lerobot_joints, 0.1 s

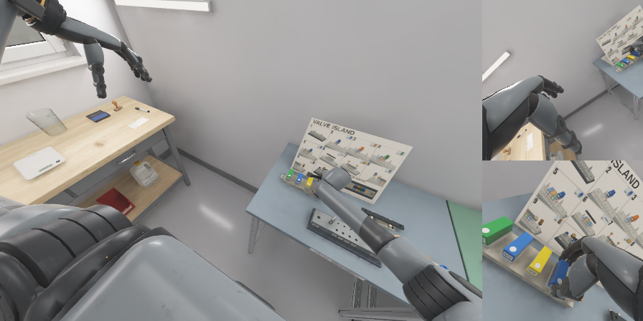R joints 49 22 -66 61 22 -51 66, 696 -67 56, 0 0 -100, 100 -2 0, 50, tips 16 14 123, 27 80 124, 6 80 124, -13 40 63. L joints -40 76 85 120 101 -98 11, 330 509 553, 0 0 -100, -100 0 0, 96, tips 17 13 122, 29 -106 123, 6 -107 125, -18 -107 121. Torso joints 816. Base. Camera 119 41 720, 58 35 -73, 51 -86 0
{"right_j1.pos": 48.9, "right_j2.pos": 21.8, "right_j3.pos": -66.1, "right_j4.pos": 60.7, "right_j5.pos": 22.0, "right_j6.pos": -50.8, "right_j7.pos": 66.0, "right_grip.pos": 52, "right_thumb_x.pos": 16.1, "right_thumb_y.pos": 13.8, "right_thumb_z.pos": 123.5, "right_index_x.pos": 26.6, "right_index_y.pos": 79.8, "right_index_z.pos": 124.4, "right_middle_x.pos": 5.6, "right_middle_y.pos": 80.1, "right_middle_z.pos": 124.2, "right_ring_x.pos": -13.2, "right_ring_y.pos": 40.2, "right_ring_z.pos": 63.5, "left_j1.pos": -39.6, "left_j2.pos": 75.5, "left_j3.pos": 84.9, "left_j4.pos": 120.2, "left_j5.pos": 100.9, "left_j6.pos": -97.8, "left_j7.pos": 11.0, "left_grip.pos": 100, "left_thumb_x.pos": 16.9, "left_thumb_y.pos": 12.7, "left_thumb_z.pos": 121.9, "left_index_x.pos": 29.1, "left_index_y.pos": -106.0, "left_index_z.pos": 123.5, "left_middle_x.pos": 5.6, "left_middle_y.pos": -106.9, "left_middle_z.pos": 124.6, "left_ring_x.pos": -18.0, "left_ring_y.pos": -107.0, "left_ring_z.pos": 121.0, "t1.pos": 815.6, "forward.pos": 0.0, "left.pos": 0.0, "turn_left.pos": 0.0}

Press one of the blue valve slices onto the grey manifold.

{"right_j1.pos": 48.9, "right_j2.pos": 21.9, "right_j3.pos": -66.0, "right_j4.pos": 61.0, "right_j5.pos": 22.1, "right_j6.pos": -51.1, "right_j7.pos": 65.9, "right_grip.pos": 36, "right_thumb_x.pos": 20.3, "right_thumb_y.pos": 51.6, "right_thumb_z.pos": 113.0, "right_index_x.pos": 24.6, "right_index_y.pos": 58.9, "right_index_z.pos": 120.5, "right_middle_x.pos": 5.6, "right_middle_y.pos": 59.1, "right_middle_z.pos": 118.2, "right_ring_x.pos": -13.2, "right_ring_y.pos": 40.1, "right_ring_z.pos": 61.3, "left_j1.pos": -39.6, "left_j2.pos": 75.5, "left_j3.pos": 84.9, "left_j4.pos": 120.2, "left_j5.pos": 100.9, "left_j6.pos": -97.8, "left_j7.pos": 11.0, "left_grip.pos": 100, "left_thumb_x.pos": 16.9, "left_thumb_y.pos": 12.7, "left_thumb_z.pos": 121.9, "left_index_x.pos": 29.1, "left_index_y.pos": -106.0, "left_index_z.pos": 123.5, "left_middle_x.pos": 5.6, "left_middle_y.pos": -106.9, "left_middle_z.pos": 124.6, "left_ring_x.pos": -18.0, "left_ring_y.pos": -107.0, "left_ring_z.pos": 121.0, "t1.pos": 815.6, "forward.pos": 0.0, "left.pos": 0.0, "turn_left.pos": 0.0}
